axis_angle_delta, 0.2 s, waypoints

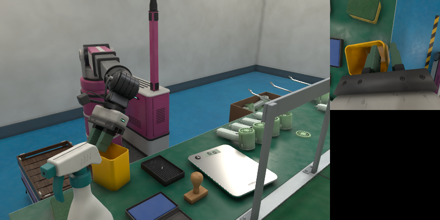R 360 853 854, 63 18 -76, 27 -96 0, 24. Camera 630 1483 1230, -58 -72 -38, -78 63 0

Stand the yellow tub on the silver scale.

position: 0.0 0.0 -0.3; rotation: -0.27 0.94 -0.23 0.1
